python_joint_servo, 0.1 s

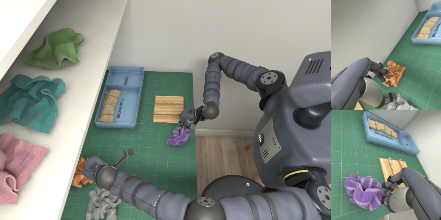R joints 60 57 -87 140 30 -107 118, 388 -239 867, 0 0 -100, 78 -63 0, 0, tips 15 40 123, 23 55 124, 6 56 125, -10 43 56, -22 42 51. L joints 108 16 -135 60 -32 26 162, 727 69 983, 4 -16 -99, -82 57 -12, 30, tips 15 -24 125, 24 -69 125, 6 -69 125, -10 -41 66, -22 -39 60. Torso joints 679. Base. Camera 463 447 1840, 3 -63 -78, -100 -4 0
right.servo_j([1.040, 0.993, -1.514, 2.440, 0.522, -1.866, 2.051])
right.gripper.move(0.000)
right.move_thumb(0.015, 0.040, 0.123)
right.move_index(0.023, 0.055, 0.124)
right.move_middle(0.006, 0.056, 0.125)
right.move_ring(-0.010, 0.043, 0.056)
right.move_little(-0.022, 0.042, 0.051)
left.servo_j([1.888, 0.274, -2.350, 1.044, -0.564, 0.446, 2.820])
left.gripper.move(0.030)
left.move_thumb(0.015, -0.024, 0.125)
left.move_index(0.024, -0.069, 0.125)
left.move_middle(0.006, -0.069, 0.125)
left.move_ring(-0.010, -0.041, 0.066)
left.move_little(-0.022, -0.039, 0.060)
torso.move(0.679)
base.move(0.000, 0.000, 0.000)

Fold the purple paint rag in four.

right.servo_j([1.079, 0.988, -1.508, 2.476, 0.504, -1.875, 1.979])
right.move_thumb(0.015, 0.047, 0.121)
right.move_index(0.023, 0.052, 0.123)
right.move_middle(0.006, 0.053, 0.123)
right.move_ring(-0.011, 0.042, 0.056)
right.move_little(-0.021, 0.042, 0.051)
left.servo_j([1.889, 0.274, -2.350, 1.045, -0.564, 0.446, 2.820])
left.move_index(0.024, -0.068, 0.125)
left.move_little(-0.021, -0.039, 0.059)
